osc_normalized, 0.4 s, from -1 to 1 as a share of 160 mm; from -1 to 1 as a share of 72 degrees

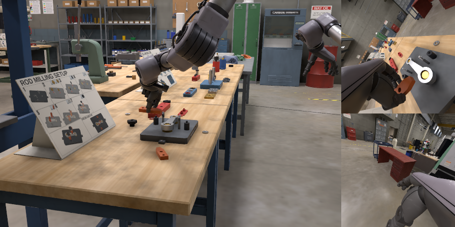R 419 -300 241, 34 -7 -94, -2 -100 7, 96, tips 15 -12 123, 26 105 124, 5 106 125, -16 106 122, -40 102 103. L 446 437 122, 31 17 -94, -78 61 -14, 22, tips 14 -26 124, 22 -63 126, 5 -63 125, -12 -42 56, -28 -40 51. Base. Camera -838 726 440, 93 -27 -25, -28 -96 0

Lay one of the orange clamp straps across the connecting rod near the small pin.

[0.000, 0.000, 0.000, 0.000, 0.000, 0.000, -1.00, 0.000, 0.000, 0.000, 0.000, 0.000, 0.000, 0.000, 0.000, 0.000, 0.000, 0.000, 0.000, 0.000, 0.000, 0.000, 0.334, -0.329, -0.056, 0.007, 0.092, 0.081, 0.86, 0.000, 0.000, 0.000, 0.000, 0.000, 0.000, 0.000, 0.000, 0.000, 0.000, 0.000, 0.000, 0.000, 0.000, 0.000, 0.000, 0.000, 0.000]
